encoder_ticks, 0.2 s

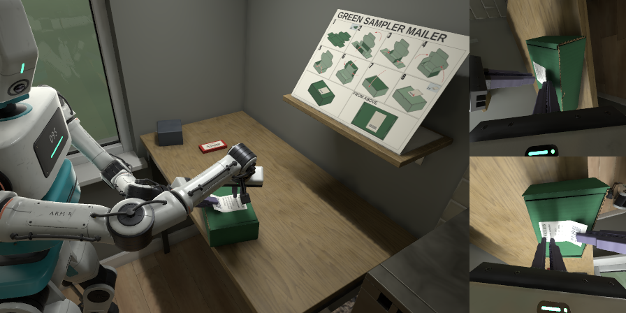R joints 81 10 -73 49 94 -74 -45, 629 13 111, 9 49 -87, -98 18 0, 9. L joints 35 -11 -59 90 -35 -105 149, 544 1 96, 79 35 -51, -53 -4 -85, 0. Torso joints 382. Base. Camera 470 -744 775, 16 81 -56, 98 -17 2
2965,2165,1221,2609,3114,1208,1536,9,2447,1928,1374,3075,1646,856,3740,0,382,0,0,2048

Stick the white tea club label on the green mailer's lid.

2957,2168,1198,2610,3127,1232,1529,10,2447,1927,1374,3074,1646,856,3740,0,383,0,0,2048
